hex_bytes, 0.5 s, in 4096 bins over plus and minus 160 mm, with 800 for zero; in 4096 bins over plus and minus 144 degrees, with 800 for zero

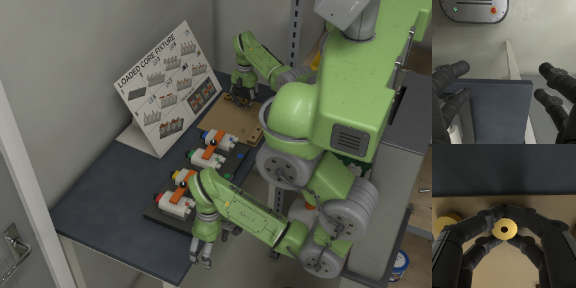R 78 1339 1581, 0 100 0, 89 0 -45, 0, tips 19 -6 146, 18 8 146, -18 10 146, -18 -9 146. L -38 1252 871, 0 100 -1, -45 0 -90, 80, tips 19 48 146, 18 -48 146, -18 -48 146, -18 48 147. Base. Camera 1355, -1 70 71, 100 2 0

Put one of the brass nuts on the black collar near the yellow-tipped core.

6717D45E9800800800FFF7FB8107F98007E67F38007E97F88008167F28027FC7FF8008008005D1800800800800800800800800800800800800800800800
